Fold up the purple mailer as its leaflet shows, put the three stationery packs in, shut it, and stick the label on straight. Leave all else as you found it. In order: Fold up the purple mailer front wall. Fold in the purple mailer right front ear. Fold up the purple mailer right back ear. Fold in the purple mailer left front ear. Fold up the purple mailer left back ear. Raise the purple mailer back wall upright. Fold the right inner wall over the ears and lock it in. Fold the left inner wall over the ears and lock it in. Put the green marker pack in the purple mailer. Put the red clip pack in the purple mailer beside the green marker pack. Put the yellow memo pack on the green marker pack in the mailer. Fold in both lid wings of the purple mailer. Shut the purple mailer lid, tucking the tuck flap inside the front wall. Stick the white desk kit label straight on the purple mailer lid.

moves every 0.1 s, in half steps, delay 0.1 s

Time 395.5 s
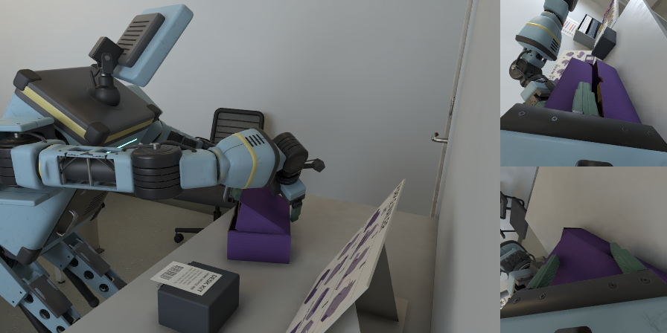C517 R528609510505584554549545425096e459564442 L498605511513500401481598497000e462609637

R497516506484498503500 L500502502501500492500
R500514504486500501500 L485500509501498494500
R500512504 L462494519
R500514504492500499500 L461488535510500501500
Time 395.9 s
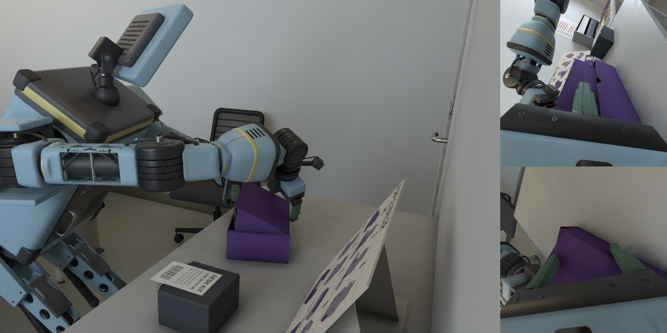C517 R528610510503589546549539422096e460563446 L495605512513500401486599498000e461608640

R500516504486500501500 L478484548524504500500
R500520504482502500500 L497482556532506499500e502396548
R499522506482502500500 L505484559538506499500e491420539
R500524504482500500500 L511484557548508498500e496424526
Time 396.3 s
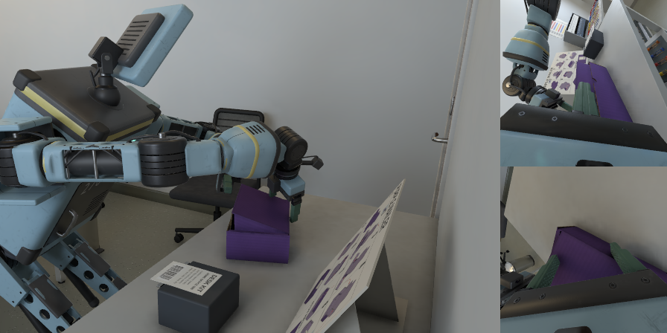C517 R528612511503592539549533419096e461561450 L491602522510517402487598516000e461588650

R500524504484500501500 L522480552556510497500
R500524502e505496516 L531480539560510497500
R502522502 L536482527560510497500
R502514500 L538482523560510499500
